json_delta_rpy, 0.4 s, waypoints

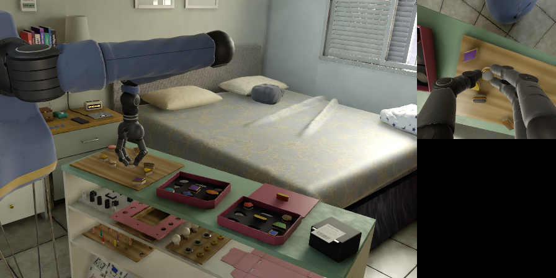R 606 -69 91, 0 -1 -100, -24 97 -1, 16, tips 0 -20 176, 15 17 178, -15 19 178. Base. Camera -598 -1172 798, 80 49 -35, 53 -84 5

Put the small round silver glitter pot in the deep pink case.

{"arm": {"position": {"x": 3.9, "y": -145.6, "z": -0.1}, "rotation": {"roll": -1.0, "pitch": 0.1, "yaw": 0.0}, "grip": 0.01, "thumb": {"thumb_x": 0.0, "thumb_y": 9.3, "thumb_z": -3.5}, "index": {"index_x": 0.0, "index_y": -7.0, "index_z": -2.6}, "middle": {"middle_x": 0.0, "middle_y": -7.3, "middle_z": -2.6}}, "base": {"forward": 0.0, "left": 0.2, "turn_left": 0.0}}
